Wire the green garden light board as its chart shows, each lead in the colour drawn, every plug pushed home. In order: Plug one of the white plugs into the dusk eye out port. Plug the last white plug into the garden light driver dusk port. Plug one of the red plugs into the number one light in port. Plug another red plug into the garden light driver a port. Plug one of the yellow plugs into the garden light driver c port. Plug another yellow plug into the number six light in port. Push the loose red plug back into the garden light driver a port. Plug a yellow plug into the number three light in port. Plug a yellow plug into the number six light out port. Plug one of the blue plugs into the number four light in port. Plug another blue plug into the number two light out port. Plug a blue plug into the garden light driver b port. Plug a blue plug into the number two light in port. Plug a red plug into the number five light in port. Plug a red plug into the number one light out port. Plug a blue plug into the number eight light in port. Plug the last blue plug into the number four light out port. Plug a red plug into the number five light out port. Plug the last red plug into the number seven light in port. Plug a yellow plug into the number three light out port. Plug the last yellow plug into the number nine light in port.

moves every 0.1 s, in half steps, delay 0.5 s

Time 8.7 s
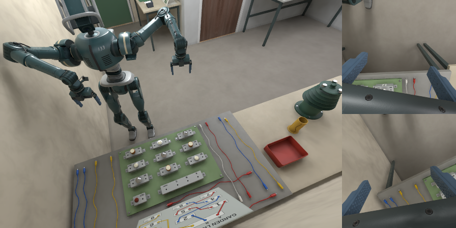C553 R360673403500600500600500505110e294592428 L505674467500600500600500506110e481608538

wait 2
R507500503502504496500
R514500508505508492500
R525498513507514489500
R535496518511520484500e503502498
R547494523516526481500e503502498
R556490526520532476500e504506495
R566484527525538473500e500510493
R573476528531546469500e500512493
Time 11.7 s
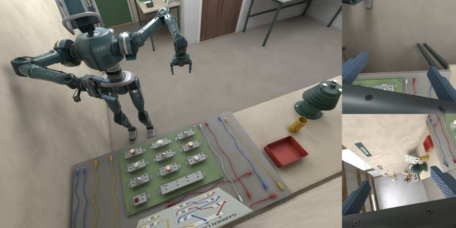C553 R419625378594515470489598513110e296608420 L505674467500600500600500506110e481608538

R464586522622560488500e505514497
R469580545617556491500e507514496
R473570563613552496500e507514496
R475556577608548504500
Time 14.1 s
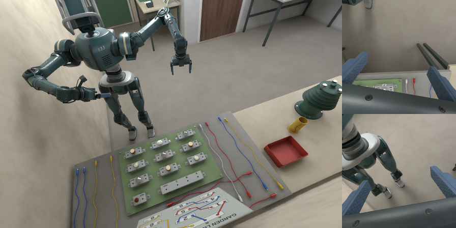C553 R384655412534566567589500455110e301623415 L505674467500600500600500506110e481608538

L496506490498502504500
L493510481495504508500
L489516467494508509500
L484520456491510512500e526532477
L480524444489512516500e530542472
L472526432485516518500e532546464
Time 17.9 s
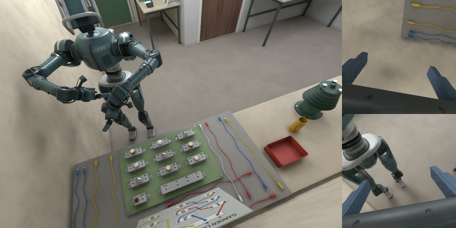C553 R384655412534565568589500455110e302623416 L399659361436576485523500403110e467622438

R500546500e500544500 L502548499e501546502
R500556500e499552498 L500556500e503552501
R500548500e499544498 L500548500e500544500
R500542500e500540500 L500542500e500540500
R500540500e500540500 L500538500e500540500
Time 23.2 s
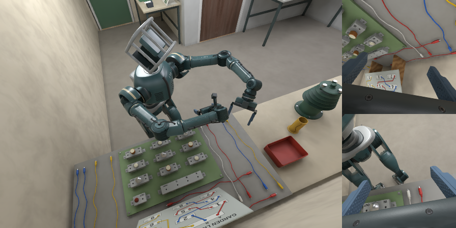C553 R537689399476565572595500532110e477656343 L584693374466576444585500448110e577656476

R496610498500502500460e494558490 L500582500500500500460
R494620499500502500460e492560495 L498550501500500500460
R495620496500502500460e496560500 L500518500500500500460
R498614497499502498460e499556506 L502500499500500500460
R498604497499502498462e501554509 L500502500500500500465
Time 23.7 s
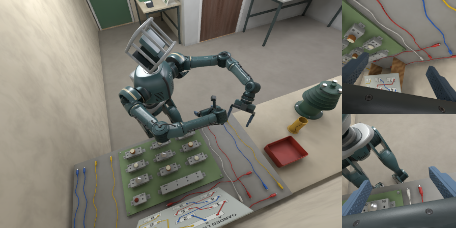C553 R537696399476565572595500532100e477662342 L584701374466576444585500448101e578660476

R499590498e502546511
R500574500e506536513
R501544502
hold
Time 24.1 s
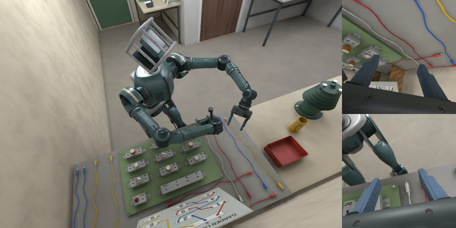C553 R536720398477565572595500530064e476674341 L584712374465575444585500448065e578665476

hold
hold
hold
R503506520
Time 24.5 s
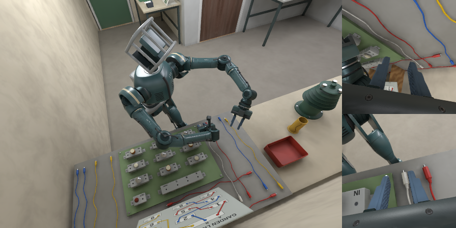C553 R536739398478565572596500530028e476684344 L584713374465576444585500448030e578665476

R504510537
R504508533
hold
R500502500
hold
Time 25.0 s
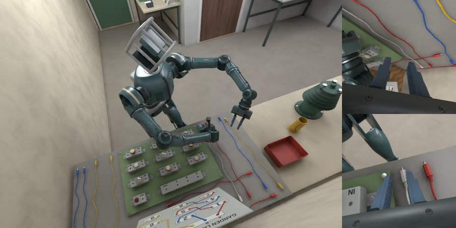C553 R536741398478566572596500530026e476685344 L584712374465575444585500448030e578665476

hold
hold
R501506494500496500500
R502514492500494500500
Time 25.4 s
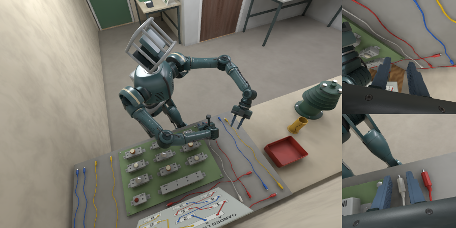C553 R536742403478566572596500530026e478686346 L584712374465575444585500448030e578665476

R501522494
R501526497500498500500
R500526500
R500522500
hold
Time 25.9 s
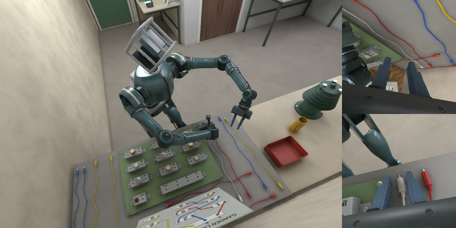C553 R536743403478566572595500530026e478687346 L584712374465575444585500448030e578665476

R500510500
hold
hold
R500508500
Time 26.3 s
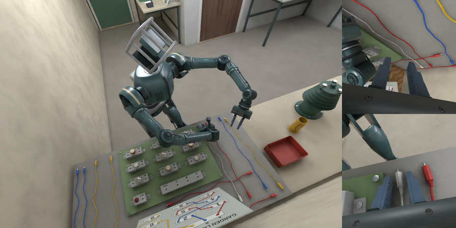C553 R536747402476566571595500532026e479690349 L584712374465576444585500448030e578665476

R500504500499500498473
hold
hold
hold
hold
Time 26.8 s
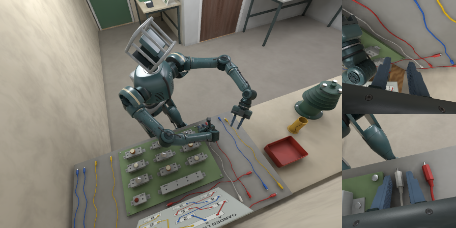C553 R536748402475565572595500533027e480690349 L584712374466575444585500448030e578665476

hold
R501498502 L500500500
R501466502
R501428502e495456480
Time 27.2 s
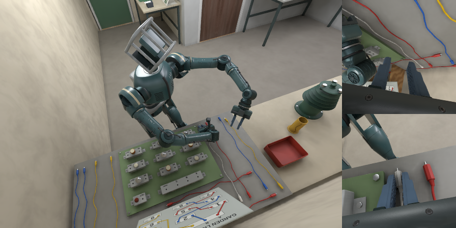C553 R536748401475565572594500533012e479690349 L584712374466576444585500448030e578665476

R503396501497502495500e492436472
R504386502495502489500e483432468
R510382508494504478500e478430469
R513384513490506469500e474424469
R518384517486508462500
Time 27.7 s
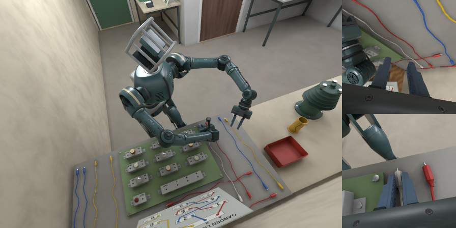C553 R536746402476566571595500533012e479689348 L584712374465575444585500448030e578665476

R520386521484508458500
R524388523480508456500
R524390523476508454500e479412501
R526390524475508452500e480406510
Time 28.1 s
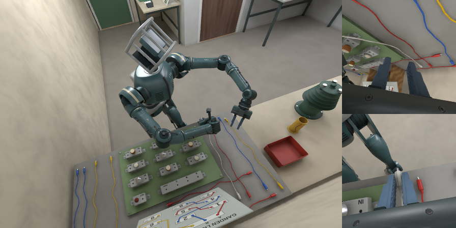C553 R538724402483570570595493531012e476675342 L584712374465575444585500448030e578665476

R525390522473506453500e481404519
R524392520470506455500
R524388520468508456500
R525386518467508457500
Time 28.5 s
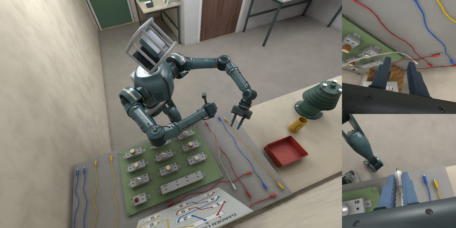C553 R541702406505578562592472528012e470658338 L584712374465575444585500448030e578665476

R529386508466508460500 L496502500500500500506
R534390483468508463500e477430542 L472516496
R538400455468508468500 L444532492500502500500
R539426422470508471500 L421542490
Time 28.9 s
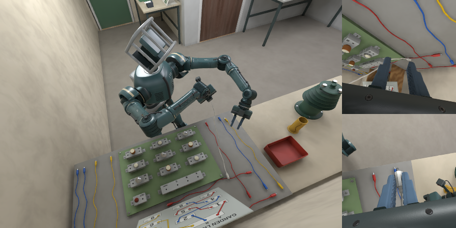C553 R547676411539582543578446533012e466639341 L584712374465575444585500448030e578665476

R540454400475508475500 L415544489500502500500
R536476398483504484500 L423540489500502500500e499504494
R528486408491502494500 L435534490e498498489
R522490425 L464518494
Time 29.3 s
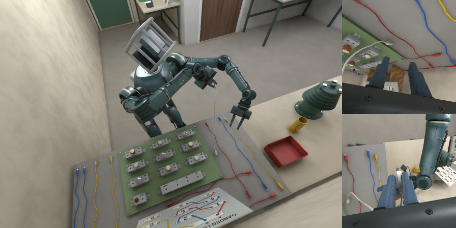C553 R552655413561576524564435542012e463622350 L583713374466575444585500448035e578665477

R516494443 L487506498500502500500
R508498467
R503498489
hold
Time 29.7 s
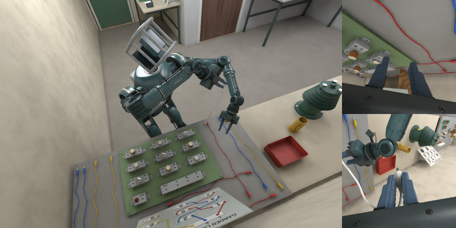C553 R561641394576565506553433552012e458620349 L565722372465576445584500446036e578667476

R501500502
L500502500
L497516488
L493538466504500502500
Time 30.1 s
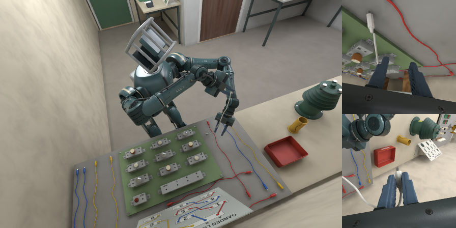C553 R564640382576564504553434553012e458624345 L561725371464576445584500446036e578667475

L490556450508500502500
L488562442511500503500
L485558446510500501500
L484550451507500500500
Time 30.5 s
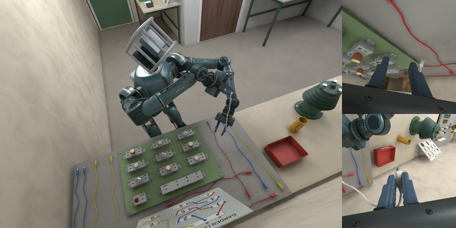C553 R564640382576564504553434553012e458624345 L561725371464576445584500446036e578667475

L484538458504498500500e476518446
Re495494503 L483528468e480510460
L487516480
L493506493
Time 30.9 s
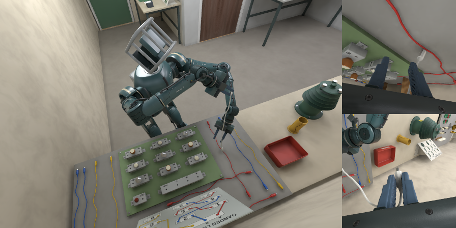C553 R564640382576564504553434553012e458624345 L559735362463578449584504445036e575673463

hold
L500500500
hold
L502490508
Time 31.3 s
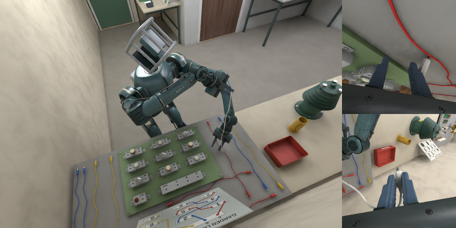C553 R564640382576564504553434553012e458624346 L555743353463579452584507446036e570678452

R500502500 L510468531496500500500
R500504500 L519446554492500498500
R499506503 L522432566489500497500
R500506500 L522430566490502499500e528458584
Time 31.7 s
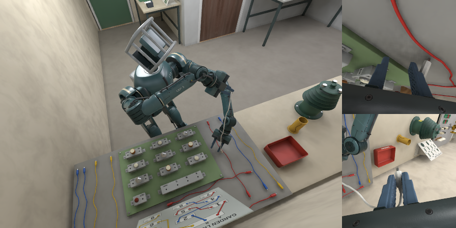C553 R564640382576564504553434553012e457623346 L554744352463579452584507446036e570678451

R499506498 L521438560493502500500
R500504500 L514454545494500499500
R500504500 L506476525
R500504500
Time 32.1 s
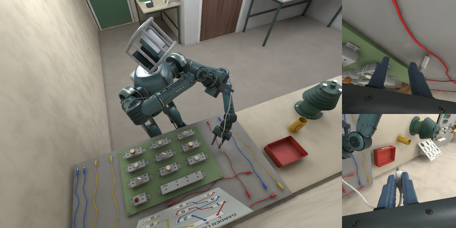C553 R564640381576564504553434553012e457623346 L556740356463579450584506446036e574674458

L500500500
hold
R500500500
hold
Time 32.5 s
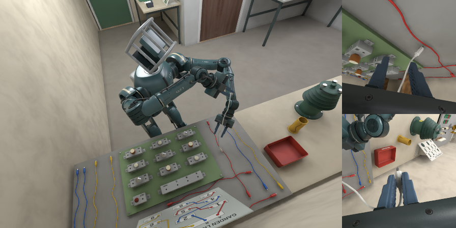C553 R564641382576564504553434553012e457624345 L560726370465576445584500446036e578667474

L501504497
L507524477495500496500
L513548457488500488500
L517566440484500482500
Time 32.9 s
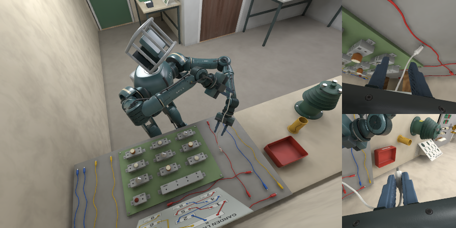C553 R564642382576564504553434553012e457624345 L561725371465575445584500446036e578667475

L517570433479500478500
L514566435480500479500e483540454
L509554443484500482500
L503538451
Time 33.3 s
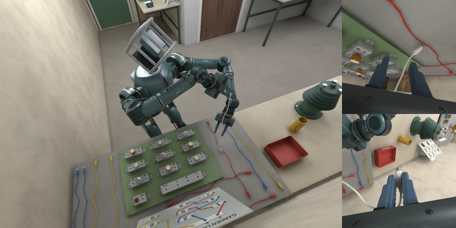C553 R564642382576564504553434553012e457624345 L561725371465575444584500446036e578668474

L495526461497500495500
L496512474
hold
hold
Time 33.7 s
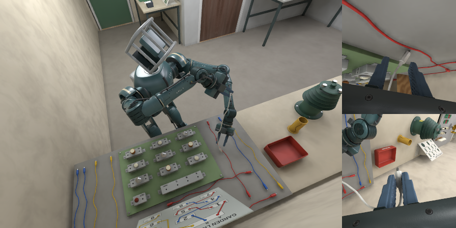C553 R564642382576564504553434553012e457624345 L564740357475571435582481447036e575677464

hold
R500502500 L497472530504500507500
R500504500 L492444559511500514500
R499506503 L490424579517500520500e527438563
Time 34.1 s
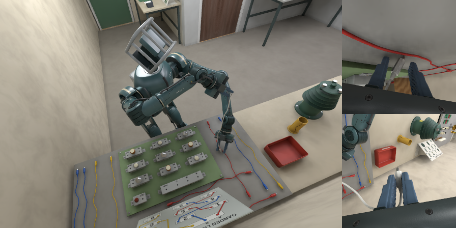C553 R564642382576564504553434553012e457624345 L564746348478570432581474447036e572682457

R500506500 L486424584522500524500e522442562
R499506498 L486430577520500521500
R500506500 L489440563517500516500
R500504500 L493462537
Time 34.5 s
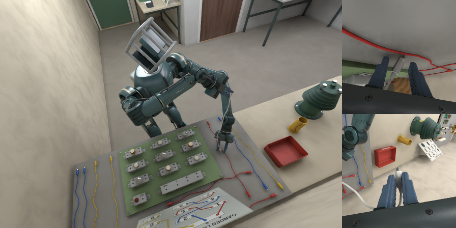C553 R564642381576564504553434553012e457624345 L564745350477571433582476447036e573681459

R500506500
hold
hold
hold
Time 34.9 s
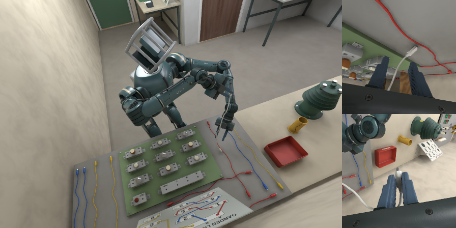C553 R564643382576564504553434553012e457624345 L562730366467575442584495446036e577670472

L491518475496500500500
L484536447490500499500
L475552426483502496500
L475554417478500495500e482544441
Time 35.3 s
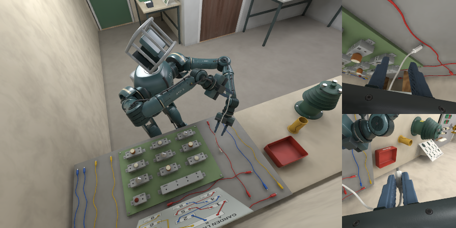C553 R564644382576564504553434553012e457625345 L561725371465576445584500446036e578667475

L474554415478500495500
L475548421480500494500
L477542432483498496500
L480532442488498496500
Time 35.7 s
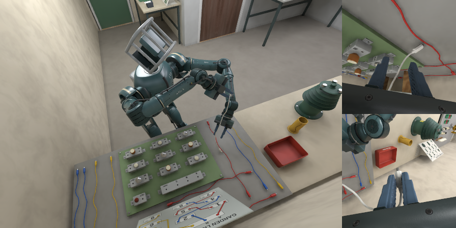C553 R564644382576564504553434553012e457625345 L559729366465574443584498446036e577670471

L485524453
L487516463497500499500
L490512480
L493512488
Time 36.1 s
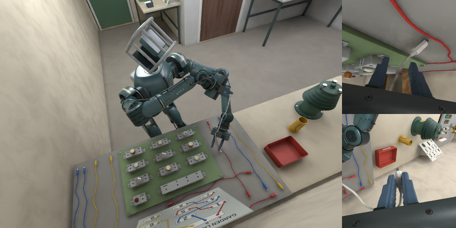C553 R564644382576564504553434553012e457624345 L553740349467566433583487446036e573681458

hold
hold
L495508496
R501502497 L504494521503498501500
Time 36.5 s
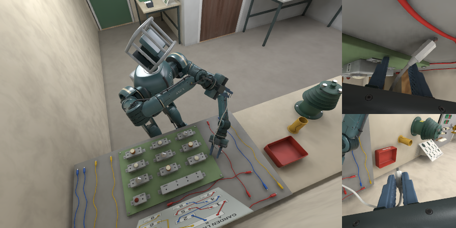C553 R564644382576564504553434553012e457624345 L550744340468563429583483447037e568687451

R501504497 L513474551508498502500e531456542
R500504500 L528452579515498502500e541432562
R499504503 L533440595519500505500e539430570
R500506500 L534442597522500505500
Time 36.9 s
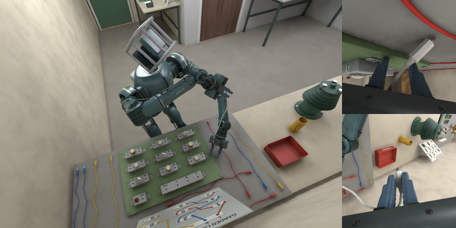C553 R564644382576564504553434553012e457624345 L550744339467563430583484447036e567688450

R500506500 L531444589522500505500
R500506500 L524452577517502504500
R500506500 L521460565511502503500
L512476539508500502500
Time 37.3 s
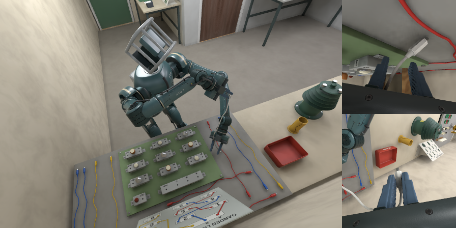C553 R564645382576564504553434553012e457625344 L553739348467567433584488447036e572680457

hold
hold
hold
L484524474496496490500e496492474
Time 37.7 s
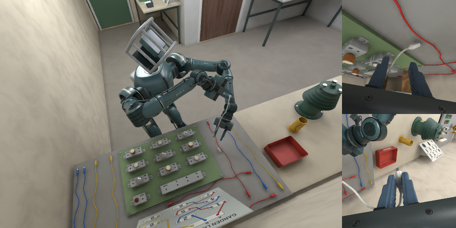C553 R564646382576564504553434553012e457625344 L559728366465574442584498446036e577670471

L469548449493492481500e490486445
L459558438491488475500
L465554439492486472500
L467550443492486472500
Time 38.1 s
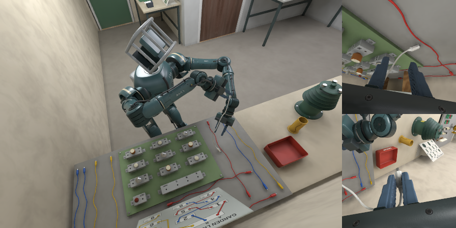C553 R564646382576564504553434553012e457625344 L561725371465576445584500446036e578667475

L469550442493488474500e464490414
L473544444494492478500e470526432
L486536450495494489500e477538451
R500500500 L495522461497496495500e481522465
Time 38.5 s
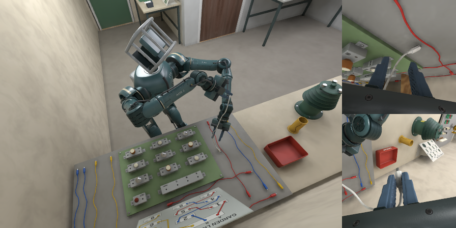C553 R564646382576564504553434553012e457625344 L557731364473577442586491449036e576665466

Le487520475
L498522478
hold
hold
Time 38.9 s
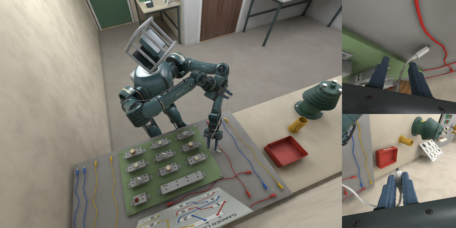C553 R564646382576564504553434553012e457625344 L549743351495577436586471458036e569663449

hold
hold
hold
L501498497497498499500
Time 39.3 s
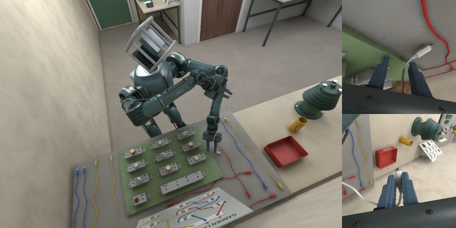C553 R564646383576564504553434553012e457625344 L549743348497577436586469459036e567663446

R504500491 L505474516498500501500
R506490487 L522456529500502507500
R510478486 L539446532501504516500
R513478480500498500500 L552454527504506521500
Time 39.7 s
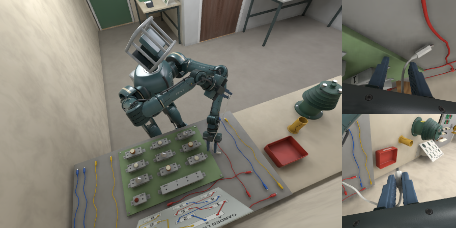C553 R564646383576564504553434553012e457625344 L549743348497577436586469459036e567663446

R516480473500498500500 L558460521506508525500
R516484473 L558464521507510526500
R516486473499498498500 L555464520506510525500
R518492472 L554466519504510521500
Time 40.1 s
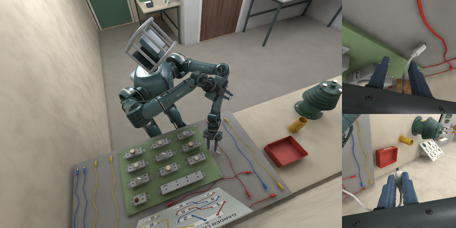C553 R564646380576564504553434553012e457625344 L550739351495577437586471458036e569659450

R521494469500498500500 L550470516503508517500
R520498471500498500500 L532482511
R516498473500498500500
R508498483
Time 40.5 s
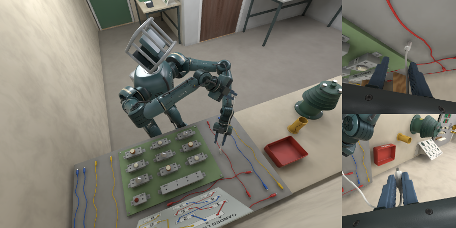C553 R568641376576564505553434553012e459626344 L561730356478577440588488453036e575665461

hold
hold
hold
hold
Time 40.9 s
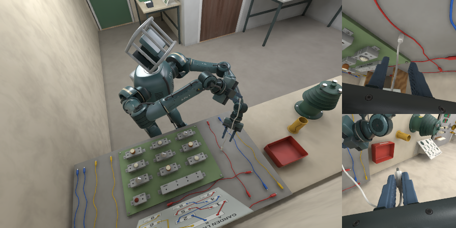C553 R571640371576564506552434554012e462629344 L571724360466575443586500448036e576670464

hold
hold
hold
hold
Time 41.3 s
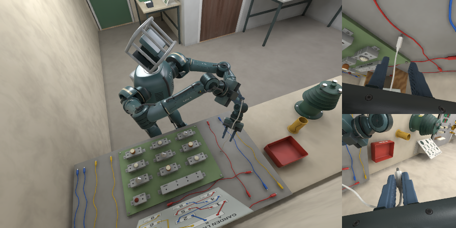C553 R573640368576564507551434554012e463629344 L571724360466575444586500448036e576670464

hold
hold
hold
hold
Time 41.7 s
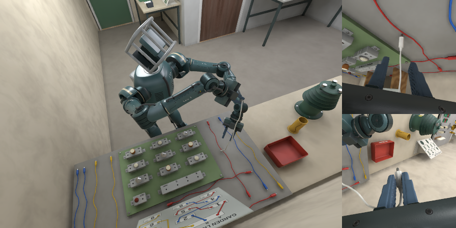C553 R573640368576564507551434554012e463629344 L571724360466575444586500448036e576670464

L494536490511500491500
L486570481519500481500
L479582473523500476500e474494431
Re499496503 L482574474522500479500
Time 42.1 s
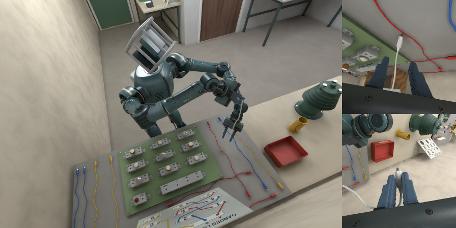C553 R573640368576564507551434554012e462629344 L571724360466575444586500448036e576670464

L483554473515500486500
L484540474507498493500
L492522484502498496500
hold
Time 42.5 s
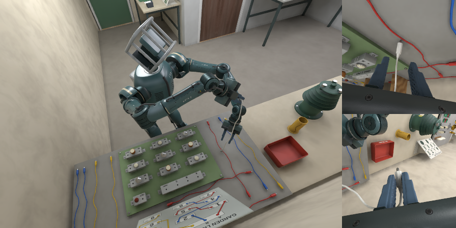C553 R573640368576564507551434554012e463629344 L569731358471581449585498448036e574670459

R500500500
hold
L500500500498500501500
L500502496489500509500
